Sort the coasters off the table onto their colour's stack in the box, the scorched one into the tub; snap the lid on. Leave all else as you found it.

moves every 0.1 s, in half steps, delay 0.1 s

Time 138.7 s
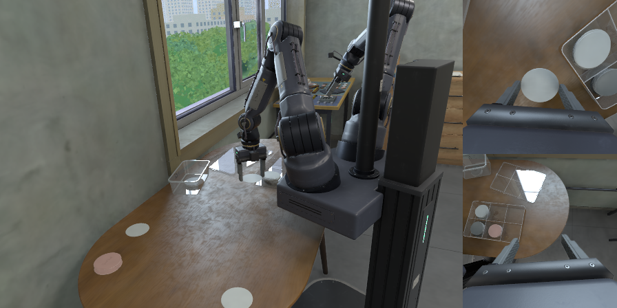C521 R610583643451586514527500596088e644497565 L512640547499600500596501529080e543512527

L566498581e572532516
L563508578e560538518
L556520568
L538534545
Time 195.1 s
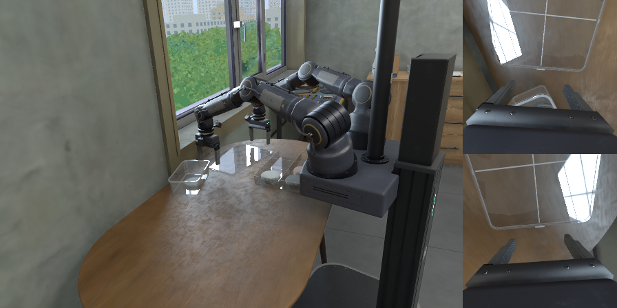C521 R530651676500600500426500568100e588557636 L465647605500600499574500432101e518556555

L501524497
hold
hold
hold
hold
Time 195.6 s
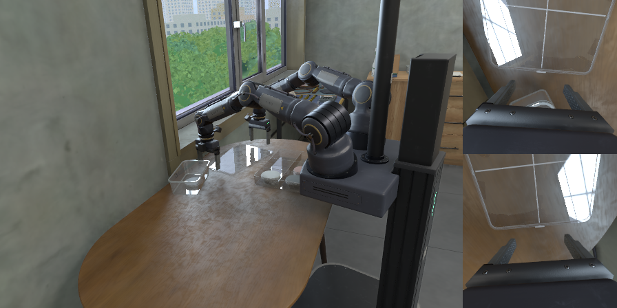C521 R530651676500600500426500568100e588557636 L465651605500600500574500432101e517560555

hold
R501496497 L503498497
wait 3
R499514498 L503512497
R499528498502498499500 L503526497
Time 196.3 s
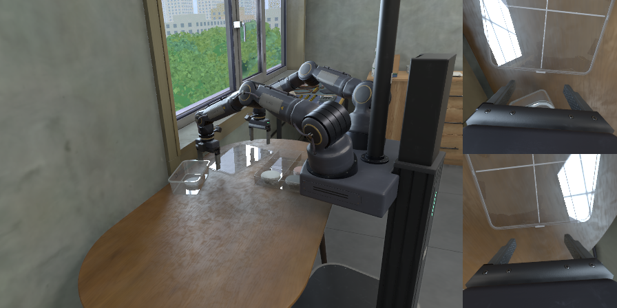C521 R530651676500600500426500568100e588557636 L465651605500600500574500432101e517560555

R500532500 L503530497500498500500
R499526498500498500500 L504526498
R498516494 L507518501
R494506490 L509508505
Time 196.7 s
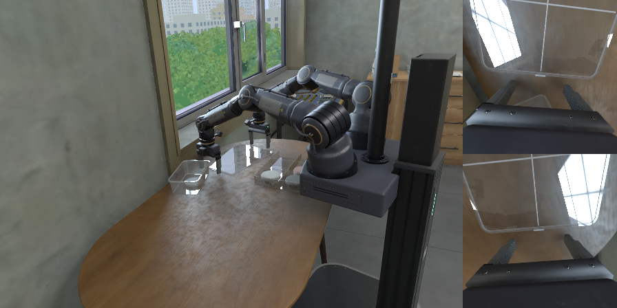C521 R530657676500600500425500567100e587562636 L465657605501600500574500433101e516564555

R490500487 L510500509
R491500484 L512498508
R492498486 L512498508
R493498488 L510498509
